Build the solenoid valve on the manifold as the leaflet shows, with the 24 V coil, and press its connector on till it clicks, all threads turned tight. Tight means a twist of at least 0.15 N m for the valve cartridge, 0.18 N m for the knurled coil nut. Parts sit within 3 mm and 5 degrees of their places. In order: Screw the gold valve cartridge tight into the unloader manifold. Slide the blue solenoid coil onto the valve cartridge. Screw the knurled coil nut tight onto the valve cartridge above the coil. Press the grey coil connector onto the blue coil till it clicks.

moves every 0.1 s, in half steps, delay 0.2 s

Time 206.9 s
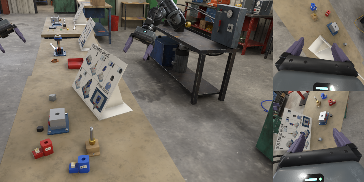C527 R359578506568561458431534436094e319460546 L501580498458573446411481542094e561552599

hold
B500500503
B502502511
B503503522
B505505532
B506506542
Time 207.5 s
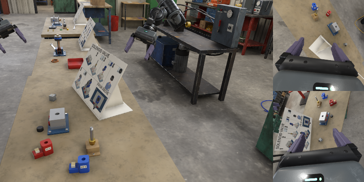C527 R362578504569561460432534435094e320460544 L504580499459573445411480540094e562552600

B507508551
B508509559
B509510566
B510511572
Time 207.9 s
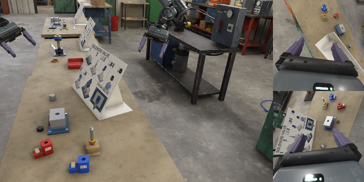C527 R381578491574560470442534426094e332460527 L523580506467573440406480528094e565552613

B510512576
B511512578
B511512578
B510511577
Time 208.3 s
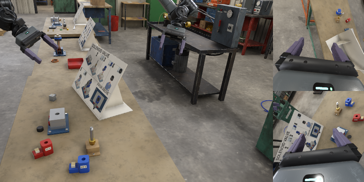C527 R415578477579560487460534415094e359460502 L550580523482573434402481506094e568552636

B510511575
B510511571
B509510566
B508509560
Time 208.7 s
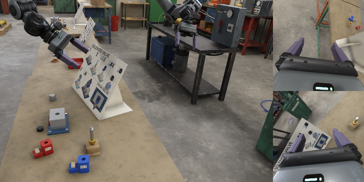C527 R453578471579561505481534408094e392460482 L573580547497573431403480483094e564552661

B507508552
B506507543
B505505533
B503503523
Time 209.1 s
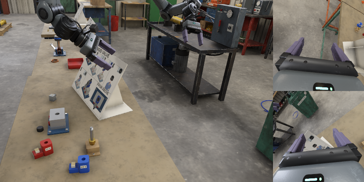C527 R482578473577561519497534406094e422460472 L587580569509573432408480466094e558552680

B502501512
hold
hold
hold
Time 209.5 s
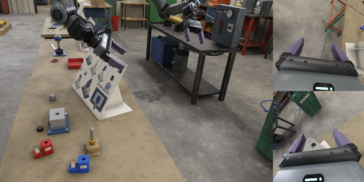C527 R491578474576561524502534406094e434460470 L591580576513573433410480461094e554552688

hold
hold
R500500498498500500462
R497500495497498503500
R489500480489492507500
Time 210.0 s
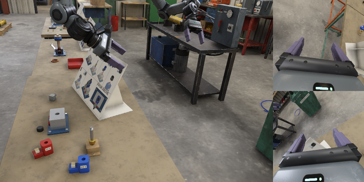C527 R491578474576561524502534406094e434460470 L591580576513573433410480461094e554552687

R482500459480486513500
R470500435469478524500
R459498415460468532500
R452498403457460537500
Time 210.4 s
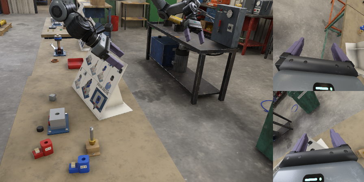C527 R489578471573565523505528404076e437457471 L591580576513573433410481461094e554552687

R450498397458456539500e580464509
R448496395461454542500e590478507
R448494395465452543500e592490507
R449494399471452542500e589506503
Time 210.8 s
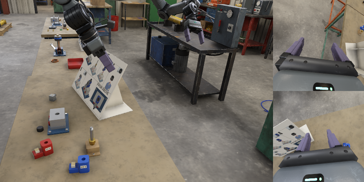C527 R479578449545588515531500405056e450447473 L591580576513573433410481461094e554552687

R453494408477454541500e574516499
R464496428485462532500e545514497
R476496450491474523500e520510497
R483498473495488514500e504504499
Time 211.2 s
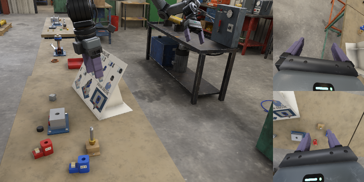C527 R468576427512599504564495423056e468448474 L591580576513573433410481461094e554552687

R493498489498496507500e496500501
hold
hold
hold
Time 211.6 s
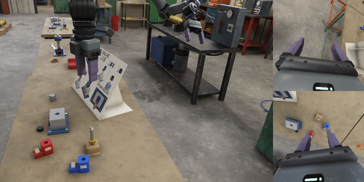C527 R464576420500600500573500432056e470449474 L591580576513573433410480461094e554553687

R500504500 L500502500
R500512500e500510500 L500512500e500510500
R500522500e500522500 L500524500e500522500
R500534500e500534500 L498534500e500534500
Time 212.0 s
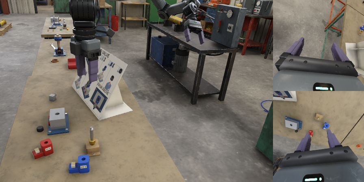C527 R464576420500600500573500432056e470449474 L591580576513573433410481461094e554553687

R500542500e500542498 L500542500e498540500
R500552500e499548496 L500552500e494544501
R500548500e500544498 L500546500e496542501
R498540500e500540500 L500540500e500540500
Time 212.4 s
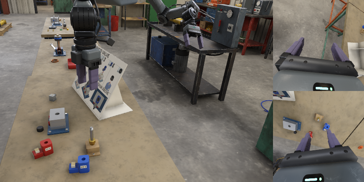C527 R464585420500600500573500432056e470456473 L591589576513573433410481461094e554559687

R500538500e500538502 L500538500e500540500
R500540500e500540500 L500540500e500540500
R500542500e500540500 L500542500e500540500
R500538500e500538500 L500538500e500540500
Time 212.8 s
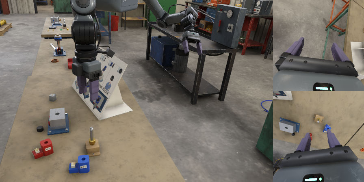C527 R464594419500600500573500432056e470466473 L591598576513573433410480461094e553569688

R500538500e500538500 L500538500e500540500
R500540500e500540500 L500540500e500540500
R498542500e500540500 L500540500e500540500
R500540500e500540500 L500540500e500540500
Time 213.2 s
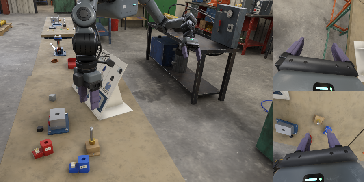C527 R464602419500600500573500432056e470475473 L591606576513573433410481461094e553577688

R500536500e500538502 L500538500e502538500
R500538500e500538502 L500540500e502540500
R500540500e500540500 L500538500e502540500
R500540500e500540500 L500538500e500540500
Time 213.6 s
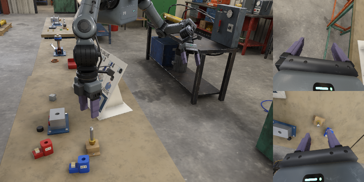C527 R464612419500600500573500432056e470483473 L591616576513573433410481461094e553586688

R500534500e500536502 L500534500e502538500
R500524500e499528506 L500526500e506534499
R500512500 L500512500e504520499
hold
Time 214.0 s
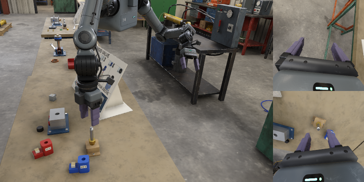C527 R464620420500600500573500432056e470492473 L591624576513573433410480461094e554595688

hold
hold
hold
R500502500500500500478
R502506500
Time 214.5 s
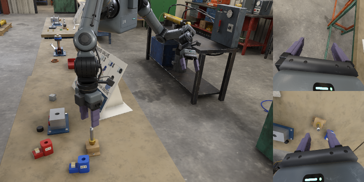C527 R464621420500600500573500432056e470494474 L591624576513573433410481461094e554597687

R502514501500498500500
R503534503
R503552503500498500500e483530481
R503560503e478538478
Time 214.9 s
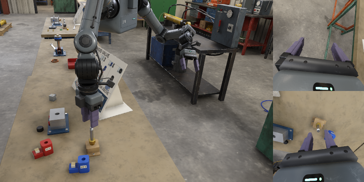C527 R465623420500600500574500432034e470495473 L591624576513573433410480461094e554597687

R502560501
R500554502
R500544500
R500528500
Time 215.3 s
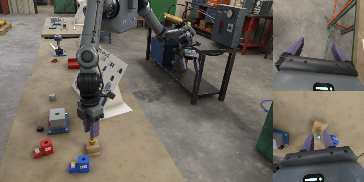C527 R465636420500600501574500433034e467503469 L591625576513573433410480461094e554597687

R500512500
hold
hold
R500500500498500500466
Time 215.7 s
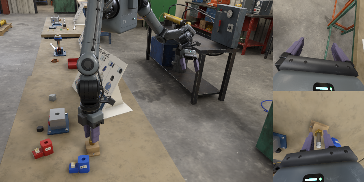C527 R465641420500600500574500433034e467508467 L591624576513573433410481461094e554597687

hold
hold
hold
hold
hold
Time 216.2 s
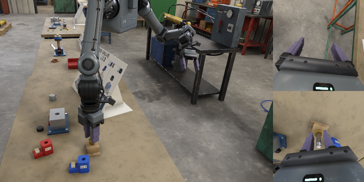C527 R465641420500600499574500433032e467508467 L591624576513573433410481461094e554597687

hold
hold
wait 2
R502498500505498505500
R503494497511498512500e510508500
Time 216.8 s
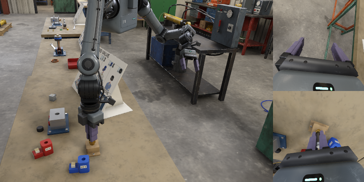C527 R465641420500600499574500433012e467508467 L591624576513573433410480461094e554597687

R505490497516500515500
R505488497516500515500
R501486498505500503500
R499488502491500488500e468476504
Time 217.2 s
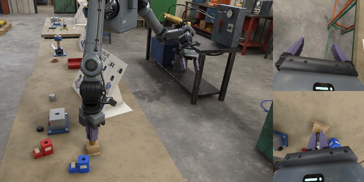C527 R465641420495600504574506433013e467509467 L590625576513573433410480461094e554598687

R495488505480500478500
R493486506475500473500
R495488505480500478500
R495488505491500488500
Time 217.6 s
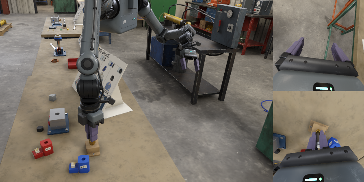C527 R465641420501600499574498433013e464508467 L591624576513573433410481461094e554597687

R499490502504500501500
R501490498513500513500 L498502500
R505490495520500522500
R506490492525500525500
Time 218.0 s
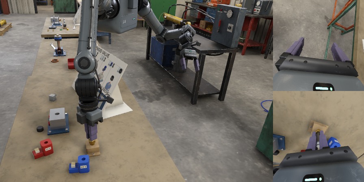C527 R465641421503600497574496433012e462506467 L591624576513573433410481461094e554597687

R506490492517500519500
R506490492506500509500
R501492496495500497500
R498492500487500487500
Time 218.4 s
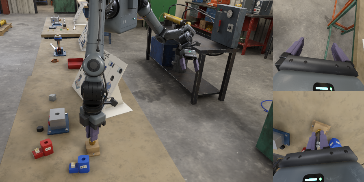C527 R465640420493599507574510433015e468510467 L590625576513573433410481461094e554597687

R497490503492500492500
R498488500
hold
hold
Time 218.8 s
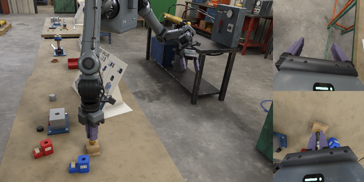C527 R465640420499600500574500433012e464507467 L591625576513573433410480461094e554598687

hold
R497488503489500488500
R495490505480500478500
R493490506483500479500
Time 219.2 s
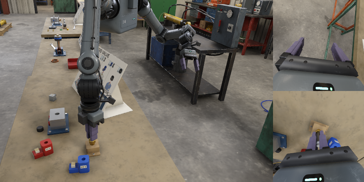C527 R465640420501600499574499433012e463507467 L591624576513573433410481461094e554597687

R495490505491500488500
R498490500505500503500
R503490497516500515500
R504492493522500523500
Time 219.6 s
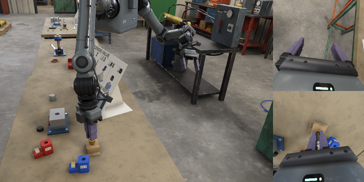C527 R465640421506600494574491433013e459505467 L591624576513573433410481461094e554597687

R508492492525500529500
R508492492520500524500
R506492492
R503492495498500499500
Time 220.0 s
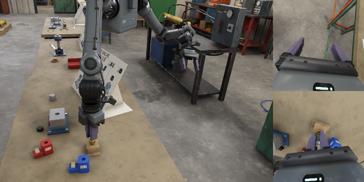C527 R465640421494600505574508433015e465508467 L590625576513573433410481461094e554597687

R500492498487500487500
R498492500490500492500
R498496500
R500496500502500501500
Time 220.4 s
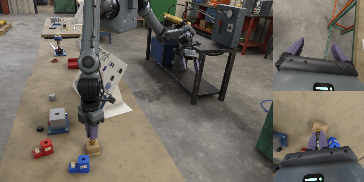C527 R465639420501600499574499433012e463507467 L591625576513573433410480461094e554597687

hold
hold
hold
R502498500
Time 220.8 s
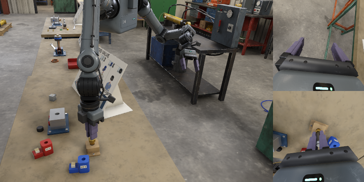C527 R465638420500600500574500433012e463506467 L591625576513573433410480461094e554597687

R502494500
R500482500
R499470502
R491452506
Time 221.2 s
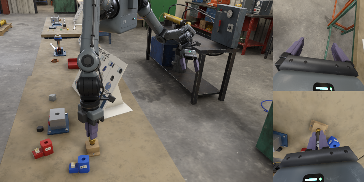C527 R465638420500600500574500433012e463506467 L591625576513573433410481461094e554597687

R483436514500498500500
R467430526500496500500
R450434541500496500500
R434446557500496500500e490440537
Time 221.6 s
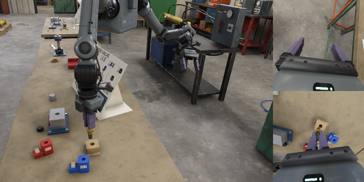C527 R462626423500600500575500434012e462497471 L591625576513573433410480461094e554597687

R423460566
R418476569502496500500
R414488572502494500500
R414500572
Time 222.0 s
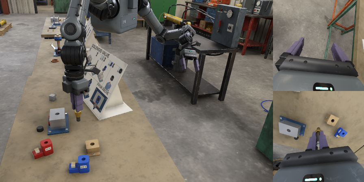C527 R447615435500600499577499436012e459483479 L591625576513573433410480461094e554597687

R416510572500496502500
R421524566500496502500
R430532560500496500500
R447532546
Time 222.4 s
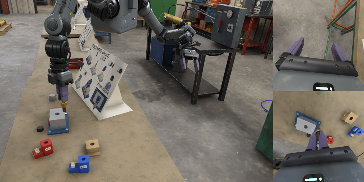C527 R429616451500600500579500439012e454480482 L591625576513573433410480461094e554597687

R464528529500498502500
R481518515
R493506506
R498500500
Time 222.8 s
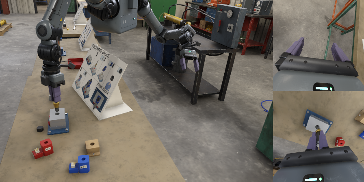C527 R419623459500600500580500440012e448485478 L591625576513573433410480461094e554597687

hold
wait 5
R500502500
R500506500
R500516500
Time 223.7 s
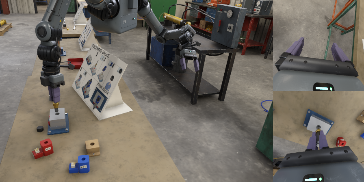C527 R418624460499600500580500440012e447486478 L591625576513573433410481461094e554597687

R500524500
R500532500
R500534500500500498500
R500528500
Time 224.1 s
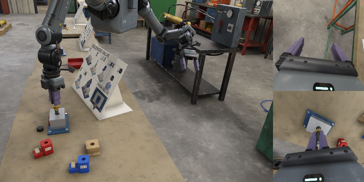C527 R418628460499600500580500440012e446488476 L591625576513573433410481461094e554597687

R500522500
R500514500
R500508500500508502500
R500508500500546500500
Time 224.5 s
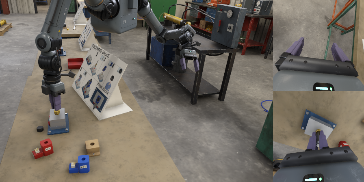C527 R418634460501600500580500440012e443493474 L591625576513573433410481461094e554597687

R500508500500586500500
R500508500500606500500
R500508500500610500500
R500508500500610500500
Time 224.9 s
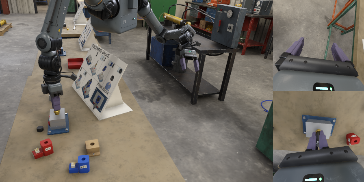C527 R418634460500600500556500417012e441493474 L591625576513573433410480461094e554597687

R500508500500612500500
R498508500500612500500
R498508500500610500500
R498508500500610500500
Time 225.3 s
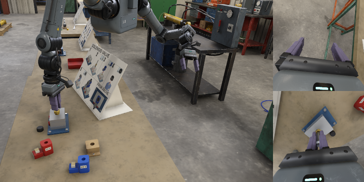C527 R418634460500600500467500406012e435491477 L591625576513573433410480461094e554597687

R498508500500610500500
R498508500500610500500
R498508500500612500500
R498508500500612500500
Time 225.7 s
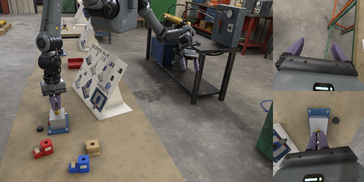C527 R418634460500600500408500460012e428491479 L591625576513573433410480461094e554597687

R498508500500610500500
R498508500500610500500
R498508500500612500500
R498508500500610500500
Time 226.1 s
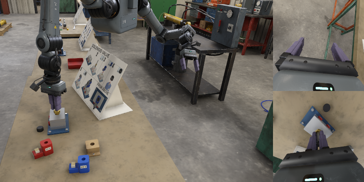C527 R418634460500600500409500541012e422491482 L591625576513573433410480461094e554597687

R498508500500610500500
R499508502500612500500
R499508502500612500500
R500508502500610500500
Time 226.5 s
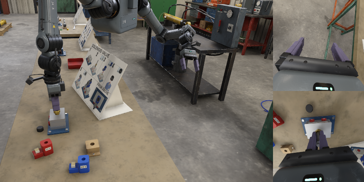C527 R418634460500600500459500591012e416492485 L591625576513573433410480461094e554597687

R500508502500612500500
R500508500500612500500
R500508500500610500500
R500508500500610500500
